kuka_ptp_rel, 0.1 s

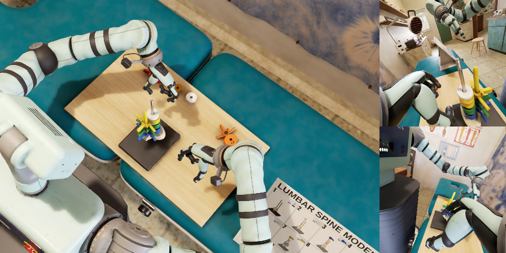R joints 34 65 -18 118 146 -101 17, 333 -198 1014, -46 13 -88, 27 96 0, 39, tips 13 4 105, 13 75 105, 5 36 63. L joints 59 28 -37 81 121 -99 11, 466 13 946, -42 -11 -90, -24 97 0, 30, tips 13 -10 91, 13 -69 91, 5 -36 63. Torso joints 262. Camera -39 -423 2339, 33 21 -92, 62 -78 4

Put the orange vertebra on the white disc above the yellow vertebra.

R: PTP_REL {A1 -1.64, A2 0.32, A3 1.11, A4 0.36, A5 -2.91, A6 2.25, A7 1.02}
R: GRIP(33.1)
R: SET_thumb({thumb_x 0.0, thumb_y -8.0, thumb_z 0.0})
R: SET_index({index_x 0.0, index_y 6.9, index_z 0.0})
R: SET_middle({middle_x 0.0, middle_y 0.9, middle_z 0.4})
L: PTP_REL {A1 -0.55, A2 1.52, A3 0.44, A4 0.85, A5 1.17, A6 -0.60, A7 -0.22}
L: GRIP(30.8)
